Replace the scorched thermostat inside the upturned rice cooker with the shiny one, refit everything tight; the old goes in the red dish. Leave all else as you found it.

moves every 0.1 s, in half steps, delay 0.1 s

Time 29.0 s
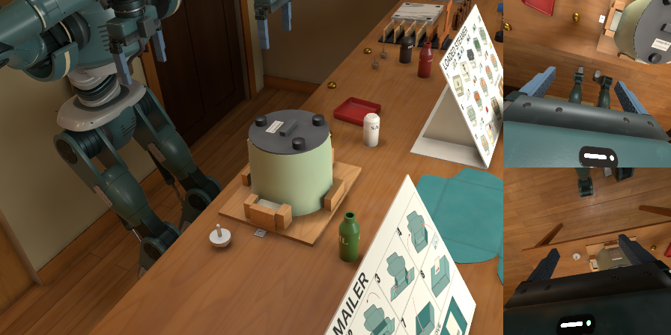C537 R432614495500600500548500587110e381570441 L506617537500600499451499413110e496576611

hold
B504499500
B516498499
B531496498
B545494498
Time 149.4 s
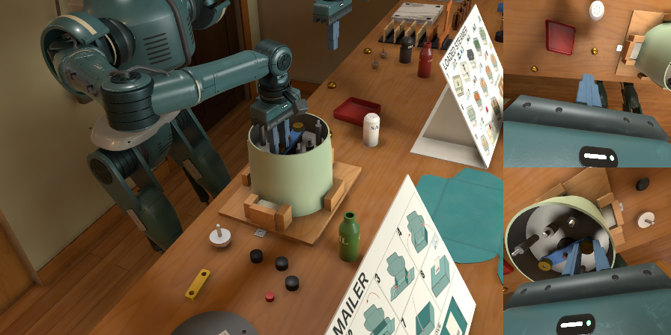C537 R503655469500600500450500413023e445593423 L543631547500600500437500422000e525586619

R500500500500378500500
R500500500500376500500
R500500500501378498500
R500500500501378498500
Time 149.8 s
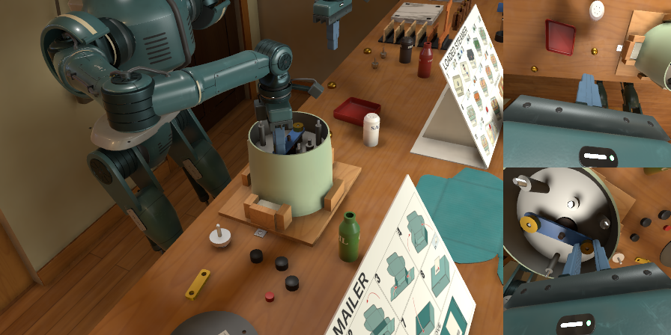C537 R504655470500600500535500406023e445594423 L543631547500600500437500422000e525586619

R500500500500376500500
R500500500498376499500e500498500
R500500500498376499500
R501500498500376500500
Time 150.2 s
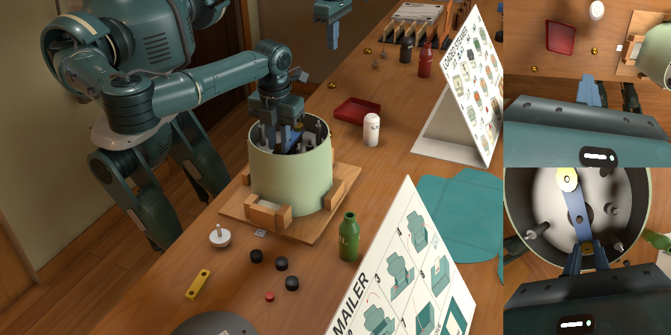C537 R503655470500600500591500459022e444594423 L543631547500600500437500422000e525586619

R501500498500376500500
R501500498500378500500
R501500498500378500500e500500500
R501500498500376500500
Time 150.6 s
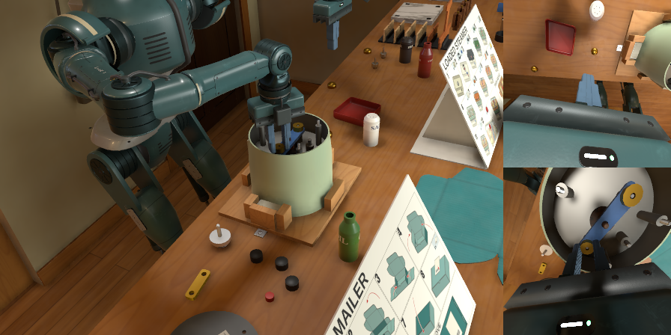C537 R503655470500600500583500555022e445595423 L543631547500600500437500422000e525586619

R501500498501378498500
R501500498501376498500
R501500498500378500500
R500500500500380500500e498494499
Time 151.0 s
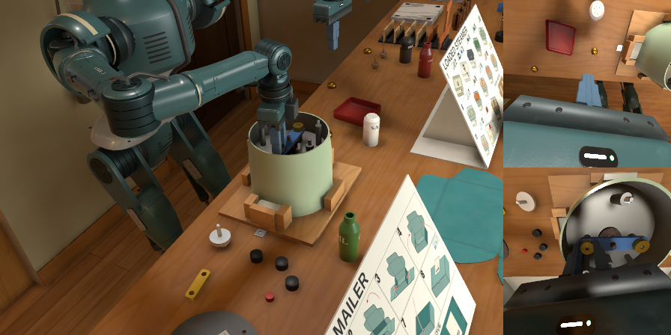C537 R503655470500600500510500599022e444596422 L543631547500600500437500422000e525586619

R500500500500384500500
R500500500500426500500
hold
hold
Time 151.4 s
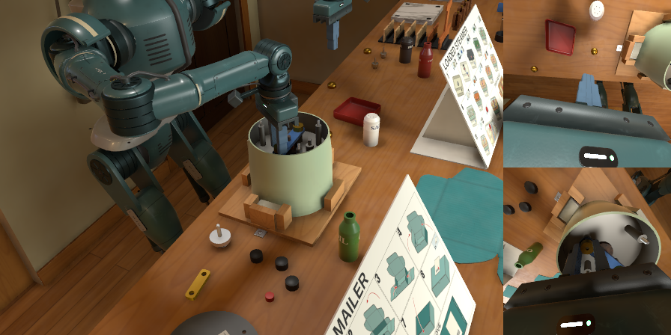C537 R503655470500600500456500590022e444595423 L543631547500600500437500422000e525587619

hold
R500500500500504500512
R500500500500514500500
R500500500500554500500
R500500500500596500500
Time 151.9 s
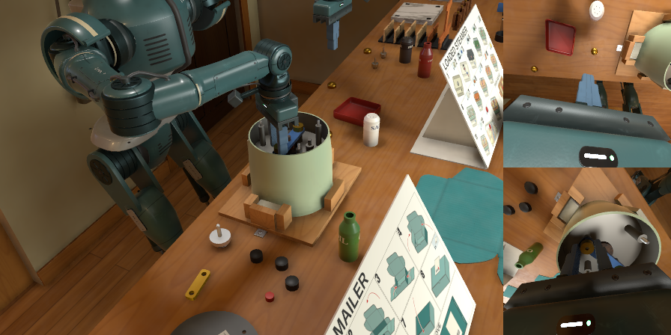C537 R503655469500600500464500593034e444595423 L543631547500600500437500422000e525587619

R500500500500620500500
R500500500500622500500
R500500500500624500500
R500500500500624500500
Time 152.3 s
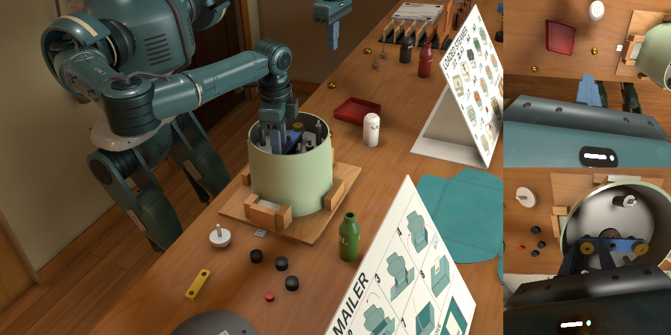C537 R503655469500600500547500588034e444595423 L543631547500600500437500422000e525587619

R500500500500620500500e500494500
R500500500500622500500
R500500500500622500500
R500502500500622500500
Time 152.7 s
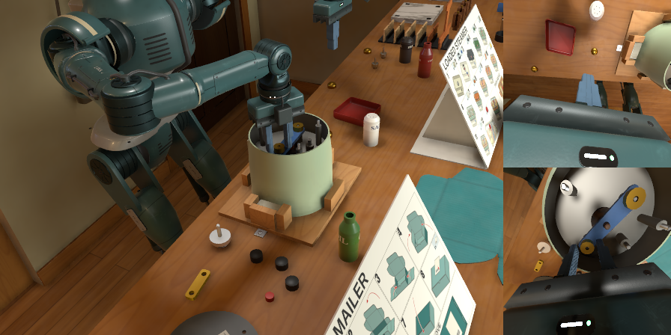C537 R503655469500600500598500519034e444595423 L543631547500600500437500422000e525586619

R500500500500624500500
R500500500500624500500e498490499
R500500500500622500500
R500500500500622500500
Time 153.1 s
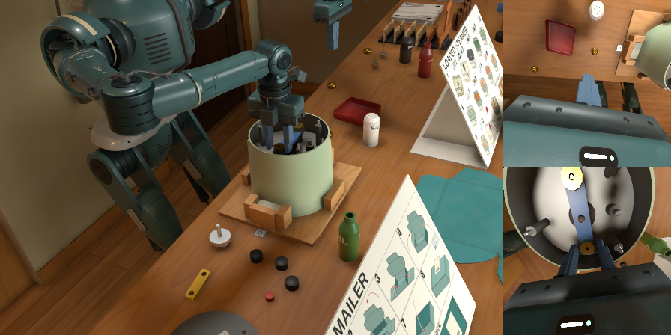C537 R503655469500600500576500436034e445594423 L543631547500600500437500422000e525586619

R502498501500622500500
R500498500500622500500
R500500500500624500500
R500500500500622500500
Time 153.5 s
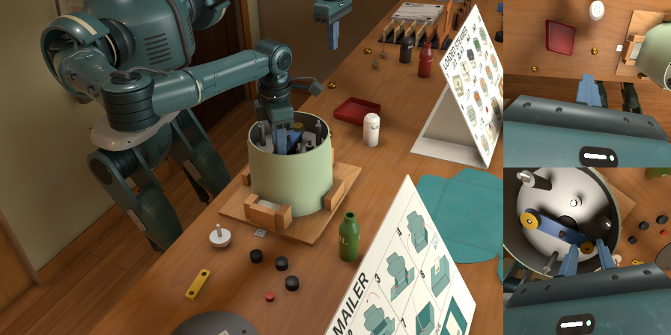C537 R503655469500600500498500400034e445593423 L543631547500600500437500422000e525586619

R500500500500622500500
R500500500500622500500e498490499
R500500500500624500500
R500500500500614500500
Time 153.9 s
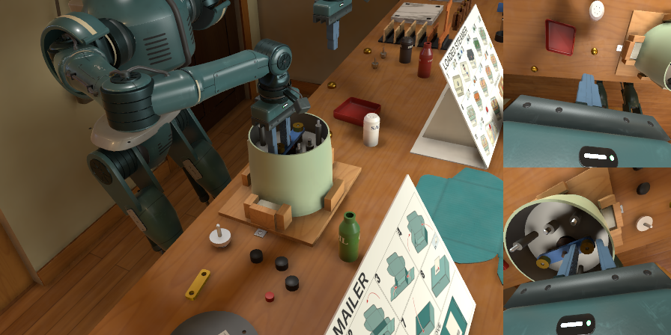C537 R503655469500600500421500439034e445592423 L543631547500600500437500422000e525586619

R500502500500572500500
R500500500500528500500
hold
hold
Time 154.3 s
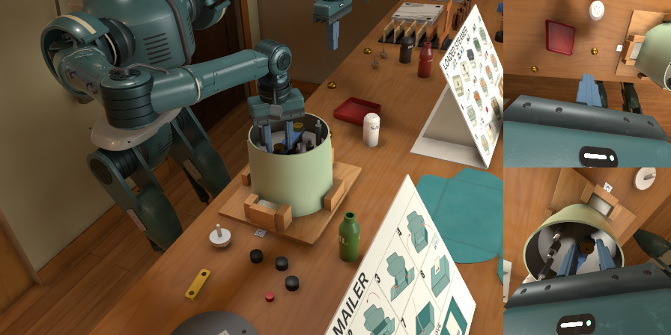C537 R503655469500600500402500478034e445592423 L543631547500600500437500422000e525586619

R500500500500496500466
R500500500500484500500
R500500500500444500500
R500500500500404500500
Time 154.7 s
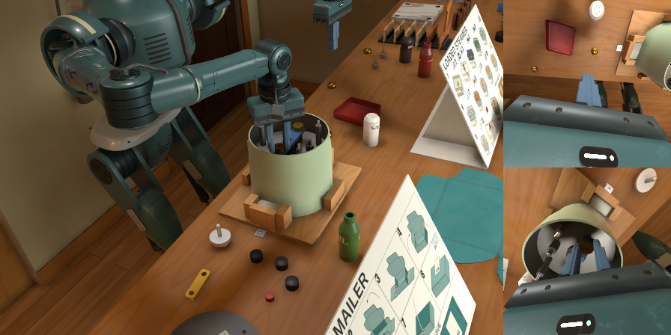C537 R503655470500600500408500461023e445592423 L543631547500600500437500422000e525586619

R500500500500382500500
R500500500500378500500e500500500
R500500500500376500500
R500500500500376500500
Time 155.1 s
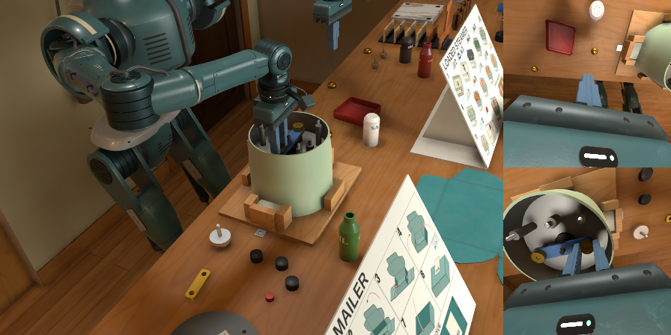C537 R503655470500600500470500405022e445593423 L543631547500600500437500422000e525586619

R500500500501376498500
R500500500501378498500
R500500500500376500500e500498500
R500500500498376499500
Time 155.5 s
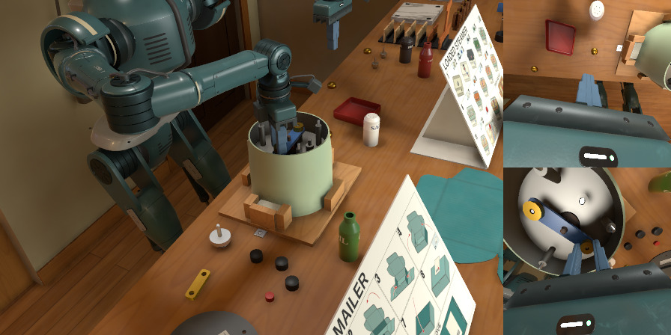C537 R503655470500600500556500417022e444594423 L543631547500600500437500422000e525586619

R500500500498378499500
R500500500500378500500
R500500500500378500500
R500500500500378500500
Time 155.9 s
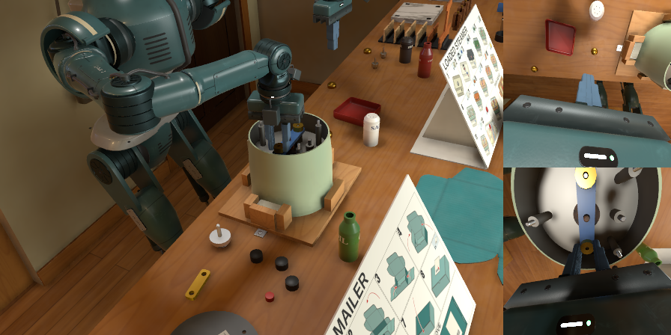C537 R503655469500600500600500491022e445595423 L543631547500600500437500422000e525586619

R500500500500378500500e500500500
R500500500500378500500
R500500500500376500500
R500500500500376500500
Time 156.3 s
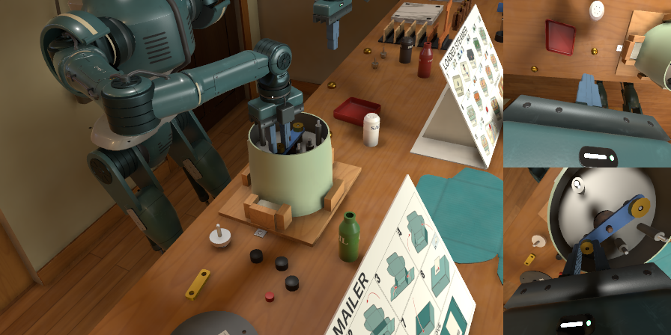C537 R503655470500600500577500564022e444595423 L543631547500600500437500422000e525586619

R500500500500378500500
R500500500500378500500
R500500500500376500500e498494499
R500500500500384500500
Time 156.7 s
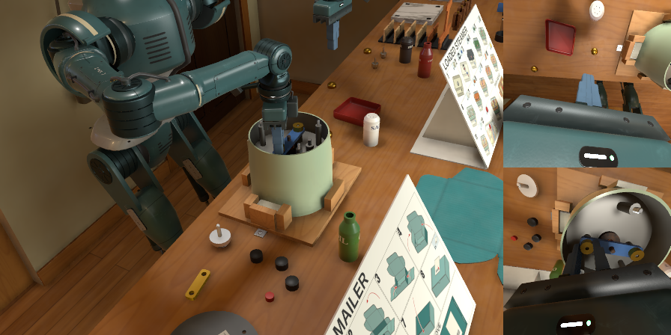C537 R503655470500600500488500599022e445595423 L543631547500600500437500422000e525586619

R500500500500426500500
hold
hold
R500500500500500500500
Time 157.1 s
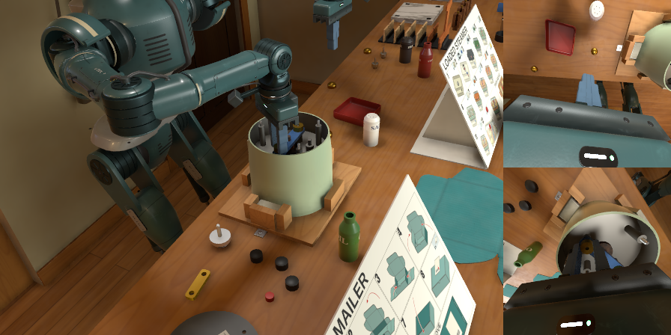C537 R503655470500600500457500590022e445595423 L543631547500600500437500422000e525587619

R500500500500500500512
R500500500501504498500
R500500500501514498500
R500500500500552500500
R500500500500590500500
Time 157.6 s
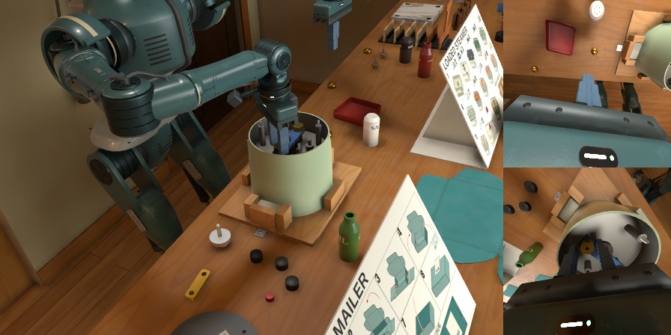C537 R503655470501600500464500593034e444595422 L543631547500600500437500422000e525587619

R500500500500610500500
R500500500500614500500
R500500500502616501500
R500500500502614501500
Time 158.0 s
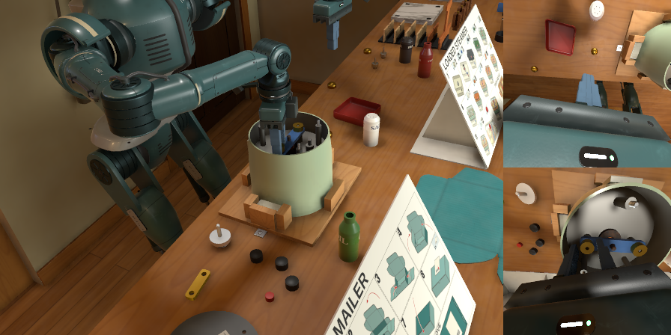C537 R503655470500600500542500591034e444596422 L543631547500600500437500422000e525587619

R500500500500614500500e500492500
R500500500500616500500
R500500500500614500500
R500502500502616501500
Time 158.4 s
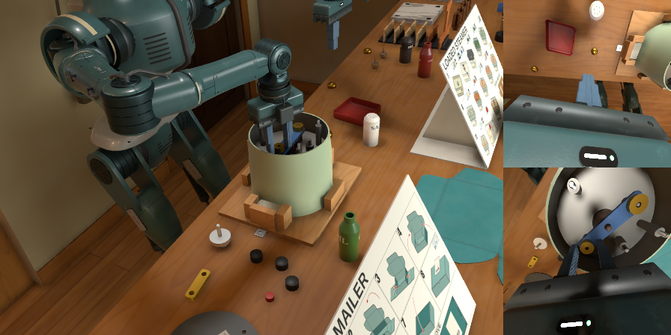C537 R504655470500600500592500540034e444594423 L543631547500600500437500422000e525586619

R500500500502616501500
R500500500500616500500e498490499
R500498500500616500500
R500498500500616500500
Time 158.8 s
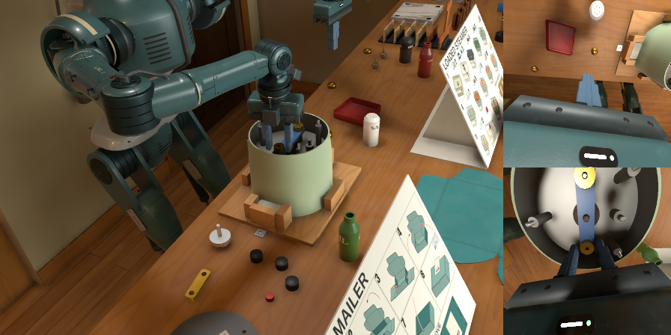C537 R503655469500600500586500449034e444594423 L543631547500600500437500422000e525586619

R500500500500614500500
R500500500500614500500
R500500500500616500500
R500500500500614500500
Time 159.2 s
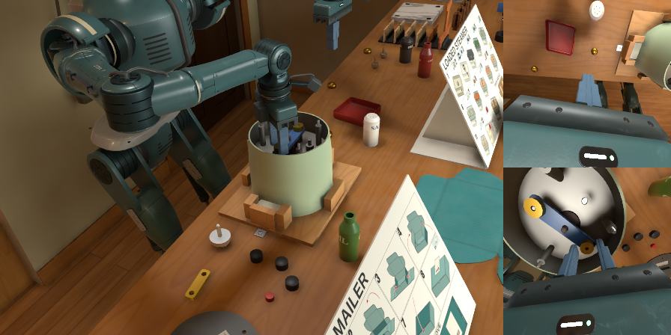C537 R503655469500600500521500402034e444593423 L543631547500600500437500422000e525586619

R500500500500616500500
R500500500500616500500e498490499
R500500500500616500500
R500500500500608500500
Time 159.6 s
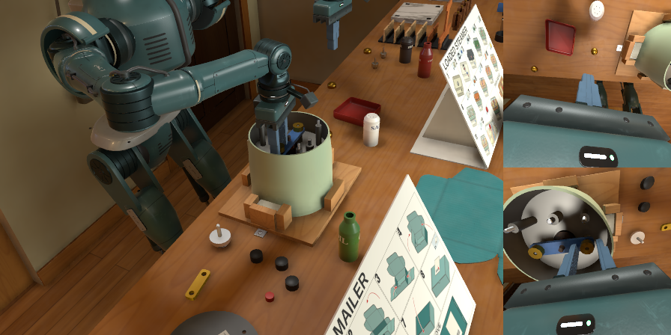C537 R503655469500600500441500419034e445592423 L543631547500600500437500422000e525586619

R500500500500570500500
R500500500
hold
hold
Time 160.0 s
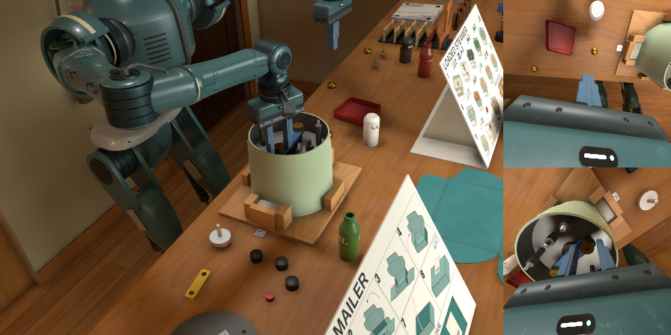C537 R503655469500600500414500450034e445592423 L543631547500600500437500422000e525586619

R500500500500496500466
R500500500500486500500
R500500500500448500500
R500500500500408500500
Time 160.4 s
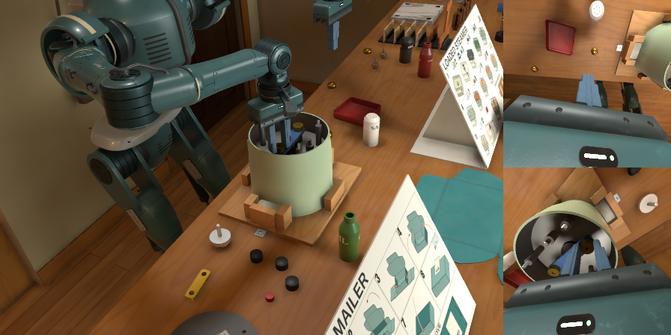C537 R503655469500600500423500436023e445592423 L543631547500600500437500422000e525586619

R500500500500390500500
R500500500500384500500
R500500500500384500500
R500500500500384500500e500500500
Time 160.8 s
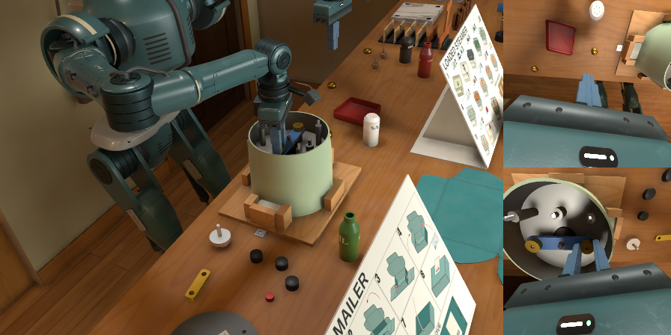C537 R503655470500600500494500400023e444594423 L543631547500600500437500422000e525586619

R500500500500386500500
R500500500500384500500
R500500500500386500500
R500500500500384500500
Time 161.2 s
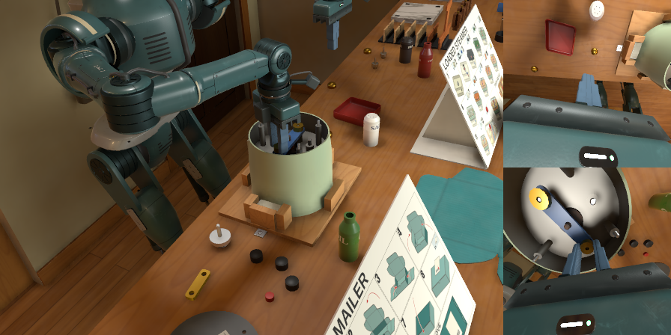C537 R503655470500600500570500428023e444594423 L543631547500600500437500422000e525586619

R500500500500384500500e500500500
R500500500501386498500
R500500500501384498500
R500500500498384499500
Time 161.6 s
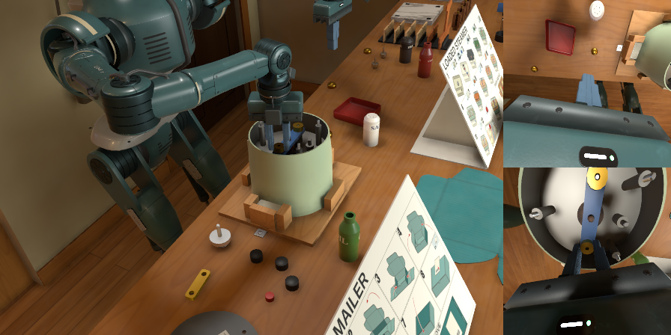C537 R503655470500600501600500505022e444595422 L543631547500600500437500422000e525586619

R500500500498386499500
R500500500500384500500e500498500
R500500500500386500500
R500500500500384500500
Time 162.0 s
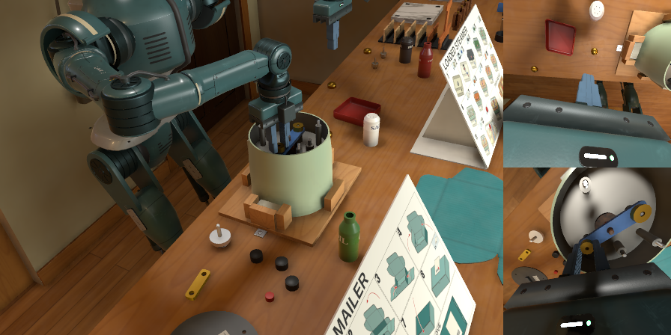C537 R503655470500600500571500570022e444595422 L543631547500600500437500422000e525586619

R500500500500386500500
R501498498500386500500
R500496500499386497500
R500496500499394497500
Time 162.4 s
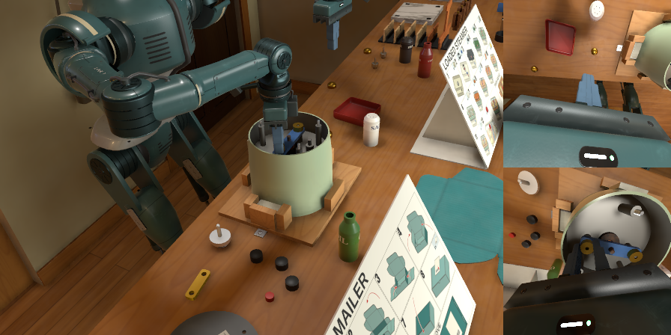C537 R503654469500600500486500599022e444596422 L543631547500600500437500422000e525586619

R500498500500430500500
hold
hold
R500500500500500500500
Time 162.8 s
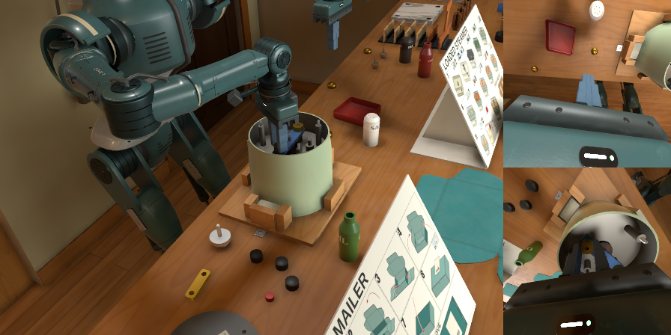C537 R503654469500600500456500590022e444596422 L543631547500600500437500422000e525586619

hold
R500496500
R500480500e501480503
R499460497500504500500e499472502
R492446487500524500500
R484444472500552500500
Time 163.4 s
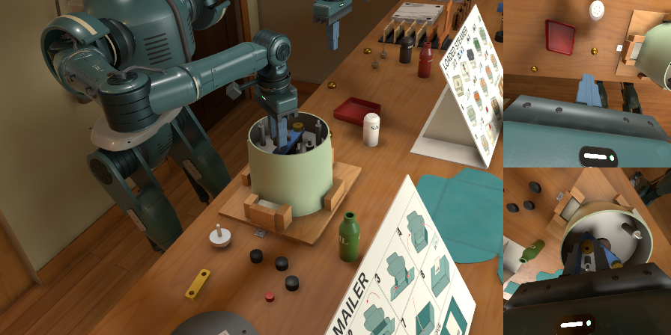C537 R503647468500600500463500593022e443592422 L543631547500600500437500422000e525586619

R470466444500582500500
R459490421500604500500
R454514411502614501500
R453526413502616501500
